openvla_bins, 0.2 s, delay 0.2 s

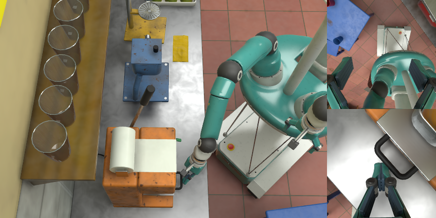R 94 303 1619, -32 72 61, -76 -58 28, 0. L 451 100 1267, -1 44 90, -67 -67 32, 96. Camera 1621, 0 -44 -90

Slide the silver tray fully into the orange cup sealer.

133 124 124 127 126 124 0 128 128 128 128 128 128 255
